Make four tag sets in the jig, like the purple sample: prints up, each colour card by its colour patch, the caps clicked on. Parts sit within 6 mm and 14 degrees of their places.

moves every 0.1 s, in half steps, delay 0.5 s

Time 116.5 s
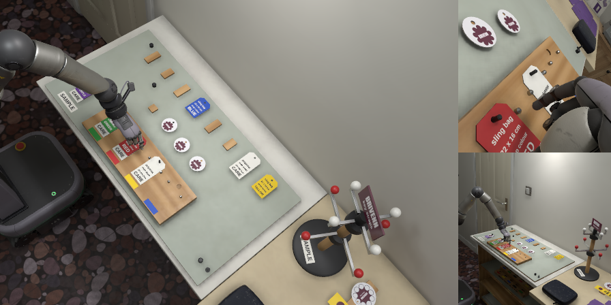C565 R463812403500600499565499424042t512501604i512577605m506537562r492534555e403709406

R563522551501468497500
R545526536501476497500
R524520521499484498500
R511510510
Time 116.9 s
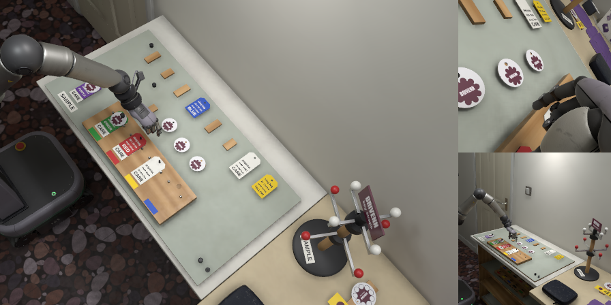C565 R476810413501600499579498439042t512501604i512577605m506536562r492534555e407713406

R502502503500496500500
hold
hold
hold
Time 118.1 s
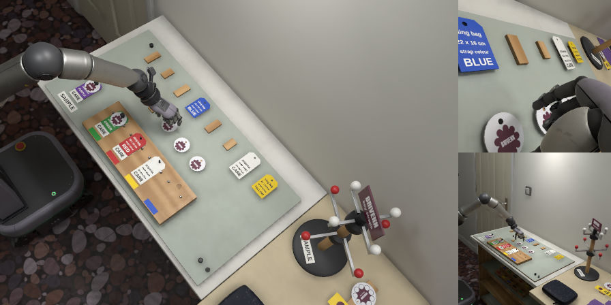C565 R489816423502600499591498458042t512501604i512577605m506536562r492534555e416722409

hold
hold
hold
Rt501504500i501496500
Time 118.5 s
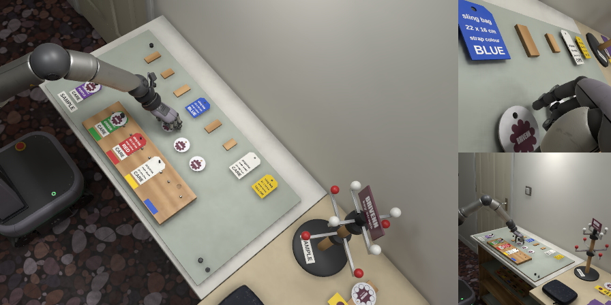C565 R489823423502600499591498458042t512501604i512577605m506536562r492534555e418726411

Rt501505500
Ri500496500
Rt500505500i499495500
Rt500504500
Rt500505500i500497500
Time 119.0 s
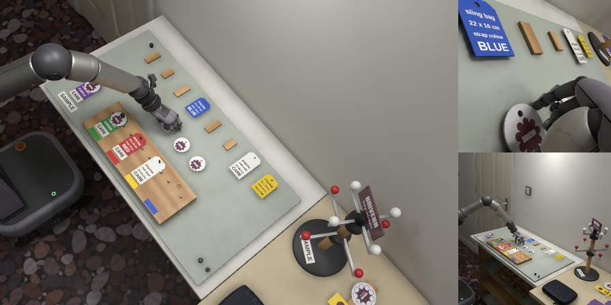C565 R489824423502600499591498458042t512501604i512576605m506536562r492534555e419727412

Rt500502500
Rm500500499r500500499
R498496501t500502500i500497500r500500498
R498492501m500500498
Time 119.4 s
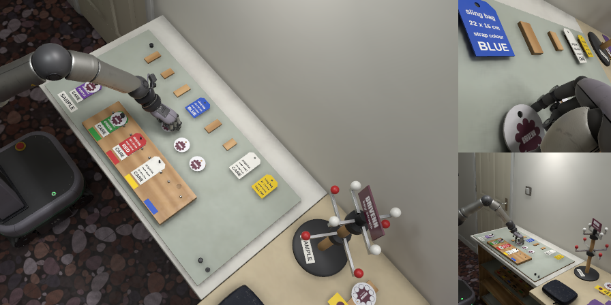C565 R489824423502600499591498458035t512506604i512571605m506536562r492534555e419727412

R498486501
R497476499
R497464499
R493450497
R486438492
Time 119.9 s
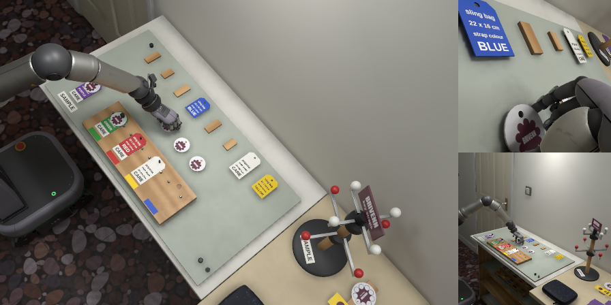C565 R489824423502600499591498458034t512506604i512570605m506537561r492534555e419727412

R465432477e456446470
R441432461
R419446443
R404464434
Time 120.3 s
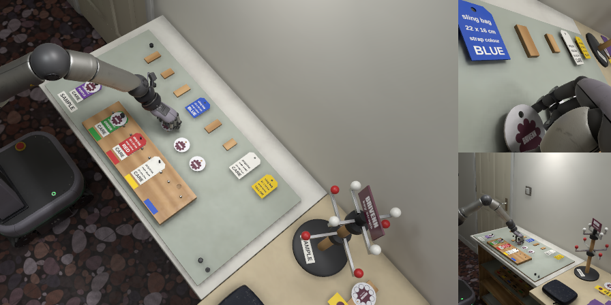C565 R489822423502600499591498458034t512507604i512570605m506537560r492534553e418725411

R402484430
R407494434e439454488
R420498445e449462508
R438498458e460470522
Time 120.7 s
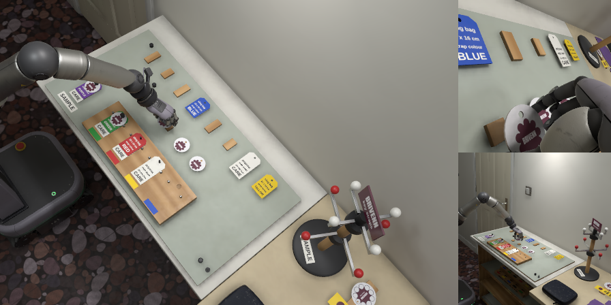C565 R485812420502600499591498458034t512507604i512570605m506537560r492534553e412718406

R459500474e475482520
hold
hold
hold
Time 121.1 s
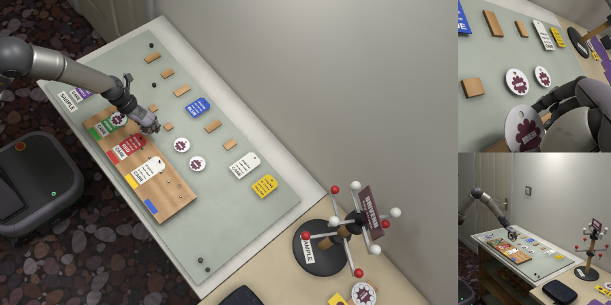C565 R471808410502600499591497458034t512507604i512570605m506537560r492534553e401709401

R498498501
hold
R498500501
R499516505495498503500
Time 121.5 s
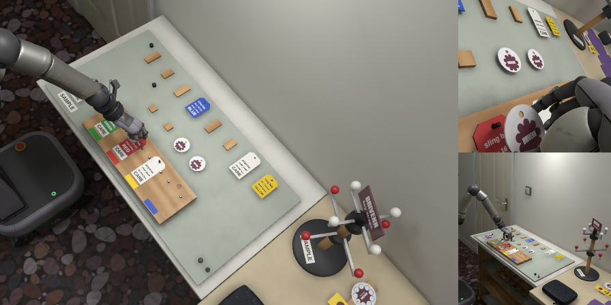C565 R463808404502600499591498458034t512507604i512570605m506537560r492534553e396705404

R498534508492498507500
R499544510491498508500
R500546507491498508500
R503536501
R502526496
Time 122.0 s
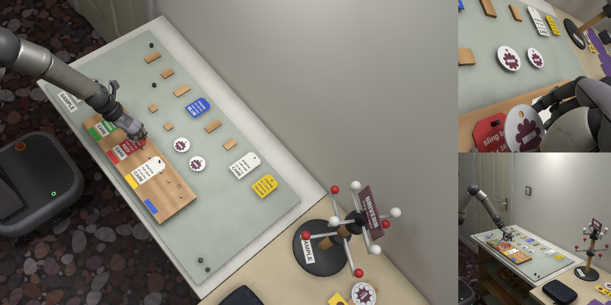C565 R463808404502600499591498458034t512507604i512570605m506537560r492534553e396705404

R501518495
R501514497
hold
hold
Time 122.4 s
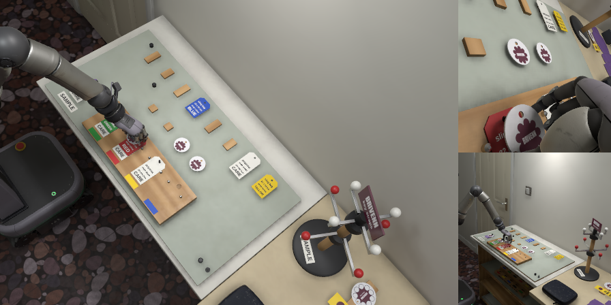C565 R463814405498600495591499459034t512507604i512570605m506537560r492534553e401708407

hold
hold
Ri500499500
R498496501t500501500
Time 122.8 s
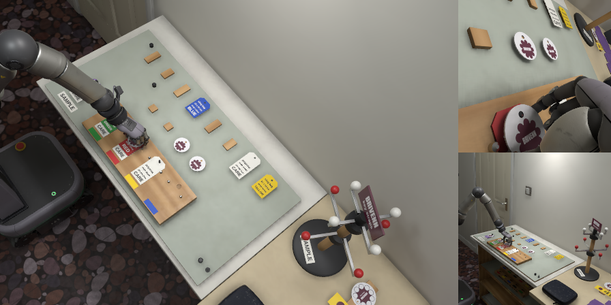C565 R463818404497600493591500459034t512507604i512570605m506537560r492534553e404710407

Rt500499500i500501500
R498494501t500497500i500502500
R498490501t500496500i500504500
R498482501t500495500i500505500
R498474501t500497500m500500501r500500501
R497468507t500499500i500503500m500500502
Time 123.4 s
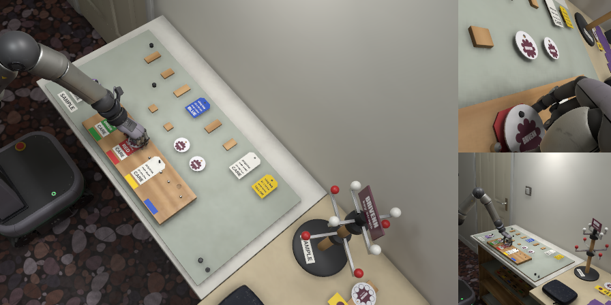C565 R464818404497600493591500459034t512506604i512570605m506537560r492534553e404711407

R498464532500492500500r500500502
R500464563500484500500
R503470598503476501500
R505480625503470501500
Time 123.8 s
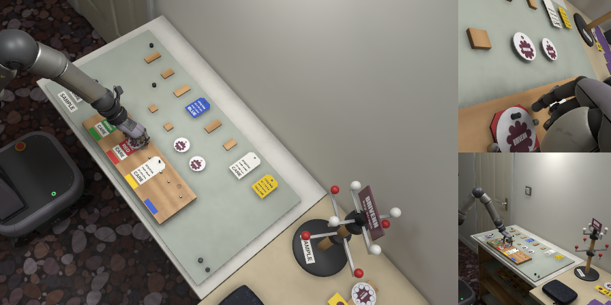C565 R464817404497600493591500459041t512502604i512575605m506537560r492534553e403710407

R505488641503468501500
R505496649503466501500
R504498651504466500500
R504498651504466500500
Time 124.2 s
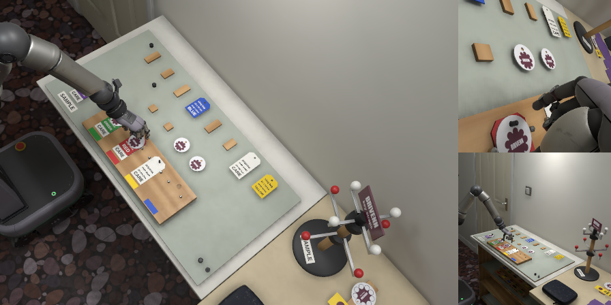C565 R464811409497600493593500463042t512502604i512576605m506536562r492534555e400707410

R504498651504466500500
R504498651504466500500
R504498651504466500500
R504498651504466500500
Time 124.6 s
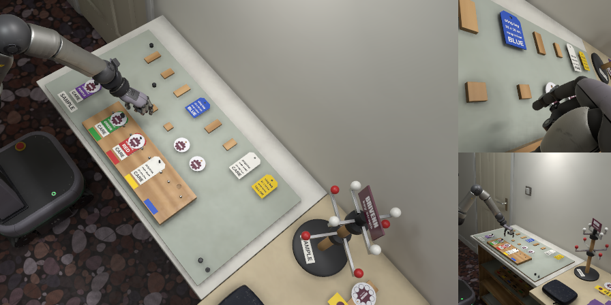C565 R465810431498600494598501480042t512502604i512576605m506536562r492534555e399708416

R503498650504466500500e525540546
R504498651504466500500
R504498651504466500500
R503500650504466500500
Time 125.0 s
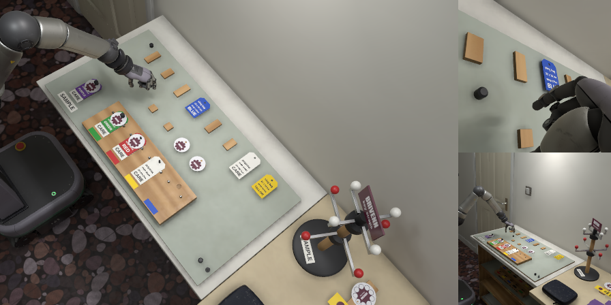C565 R466810454499600496600501498042t512502604i512576605m506536562r492534555e402711422

R503504645504466500500
R504510635504468500500
R502520608504474500500
R502526578503480498500
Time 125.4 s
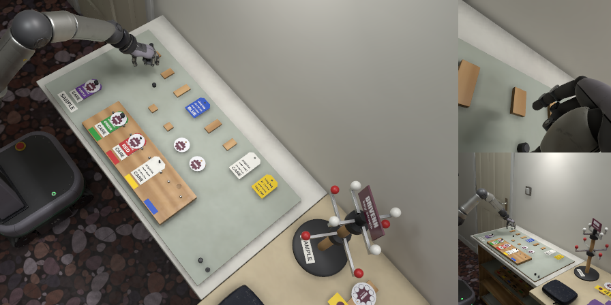C565 R467810478500600497599501517042t512502604i512576605m506536562r492534555e406717428

R499522545502488499500
hold
hold
R498500501
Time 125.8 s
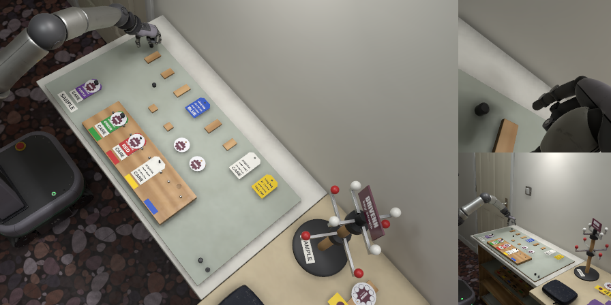C565 R468811501500600499594501534042t512502604i512576605m506536562r492534555e411727436

hold
hold
R499514498t500505500i500497500
R498530497t500512500i500489500
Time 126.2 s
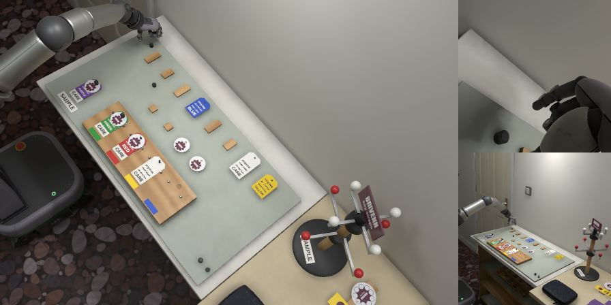C565 R469814508500600499592500540042t512502604i512577605m506536562r492534555e413735440

R496544498t500512500e499518517
R497546499t500511500i500489500e495518519
R497540499t500509500i500495500e499518517
R497530499i500494500
R497518499t501501500i501495500
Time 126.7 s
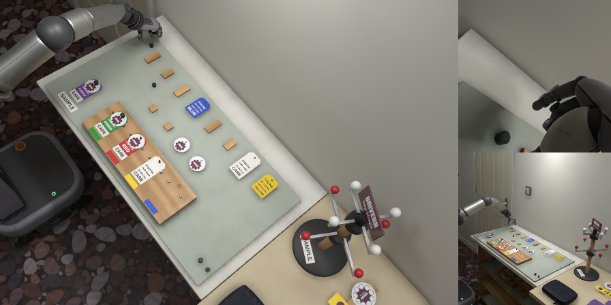C565 R469815508500600500591500540039t512504604i512575605m506536562r492534555e414735441

Ri501497500
Rt501501500i501496500m500500499r500500499
Rt500502500i500499500m500500501r499500500
Rt500502500i500497500m499500500r500500499
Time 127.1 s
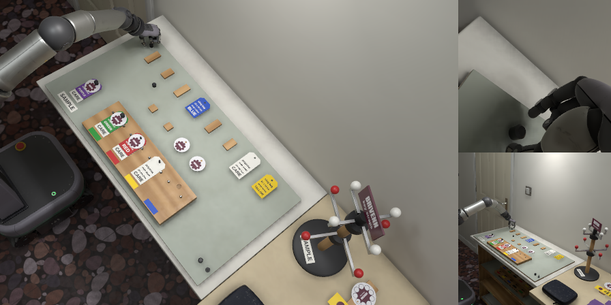C565 R468822508500600500591500540020t512517604i512563606m506536562r492534555e413738443

Ri500501500r500500501
Rt500504500i500495500
Rt500505500i500494500
Rm500500501
Rt499504500i500495500
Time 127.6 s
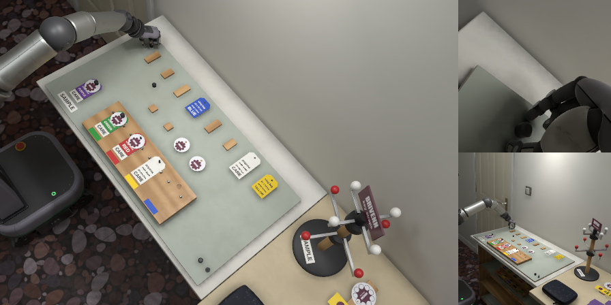C565 R468824508500600500591500540016t513519604i513558606m506536562r491534555e414740444

Rt499504500
Rt500504500
Rt500502499i500495498m500500499r500500499
Rt501502499i501494498m500500498r500500498
Rt500502499
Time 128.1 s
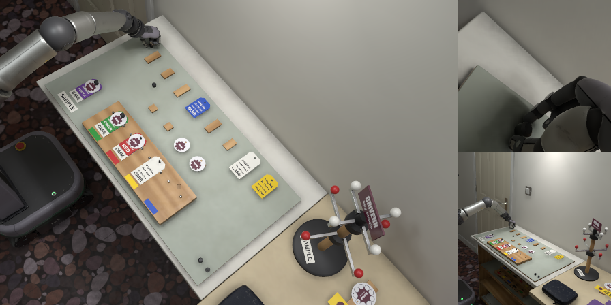C565 R468824508500600500591500540008t513524604i513553606m505536562r492534556e414740444

R498494501i500497500m500500498r500500498
R498486501i500497500m500500498
R498470501
R498456497
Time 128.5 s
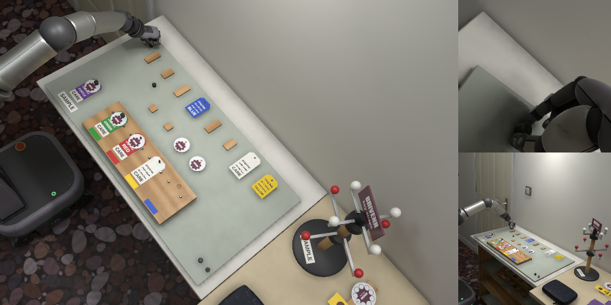C565 R468824508500600500591500540004t512526604i513550605m505536562r492534556e414740444

R497442488500508500500
R497434472500518500500
R496438442500530500500
R495448410500540500500e471428466
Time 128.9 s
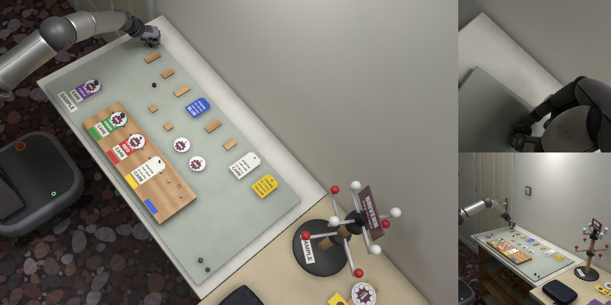C565 R468823508500600500591500540005t512526604i513549606m505537560r492534553e414739444

R495466386500546500500e467428464
R495480370500548500500e467434464
R496490365500548500500e471444466
R496496365500548500500
